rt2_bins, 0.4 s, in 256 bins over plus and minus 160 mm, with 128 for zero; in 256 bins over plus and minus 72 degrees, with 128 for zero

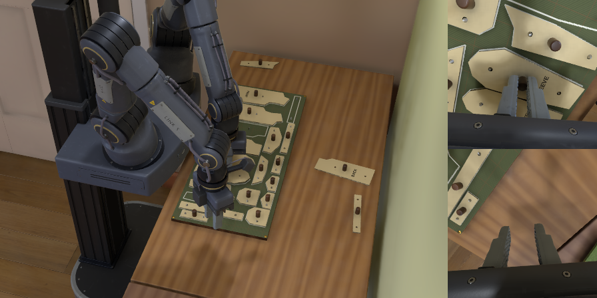R 333 -331 125, 0 0 -100, 71 -71 0, 30. L 294 -77 38, 0 1 -100, -97 -26 0, 11. Base. Camera 612 -1298 1294, -19 71 -68, 97 26 0

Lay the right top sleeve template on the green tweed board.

0 128 128 128 128 128 128 186 128 128 125 128 128 128 255 128 128 128
